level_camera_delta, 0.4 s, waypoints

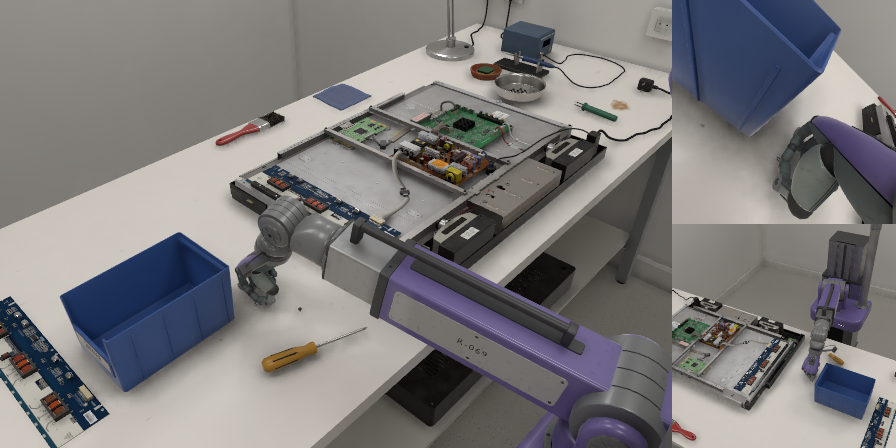R -154 800 831, 15 98 -14, -70 20 68, 0, tips 18 40 103, 20 53 102, 7 32 76, -8 28 69, -16 30 60. Camera 1596, -1 59 80, 100 2 0

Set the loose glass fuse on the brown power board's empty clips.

R500452499t501503499i500497498m500499496r500499496l500501498
